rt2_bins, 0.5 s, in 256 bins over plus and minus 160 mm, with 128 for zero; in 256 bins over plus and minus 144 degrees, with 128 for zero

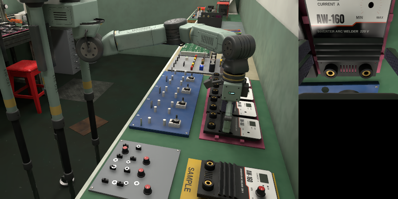R 796 -192 836, 0 0 -100, -4 -100 0, 120. Base. Camera 735 -927 1264, -24 86 -45, 96 26 0

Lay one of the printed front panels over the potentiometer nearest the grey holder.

0 128 128 124 128 128 128 43 128 128 128
